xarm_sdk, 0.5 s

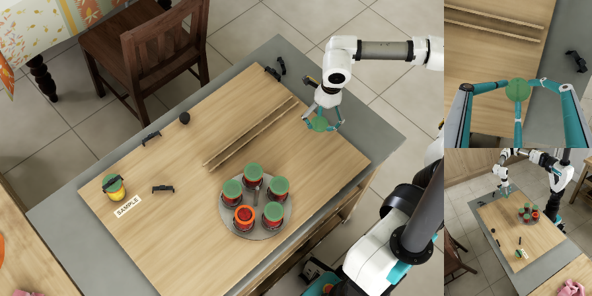R 467 -297 57, 0 0 -100, -32 -95 0, 52, tips 0 -32 199, 28 16 199, -29 17 199. Base. Camera 33 515 1461, 36 -32 -88, -67 -75 0
arm.set_servo_cartesian([467.2, -297.2, 57.1, 179.9, -0.1, -18.6])
arm.set_gripper_position(254)
arm.move_thumb(0.0, -31.8, 198.7)
arm.move_index(28.1, 15.8, 198.7)
arm.move_middle(-29.0, 16.8, 199.0)
base.move(0.0, 0.0, 0.0)

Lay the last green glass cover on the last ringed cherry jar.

arm.set_servo_cartesian([443.6, -176.8, 127.5, 179.8, 0.1, -18.6])
arm.set_gripper_position(182)
arm.move_thumb(0.0, -20.4, 196.6)
arm.move_index(11.2, 6.7, 194.6)
arm.move_middle(-12.2, 7.4, 195.0)
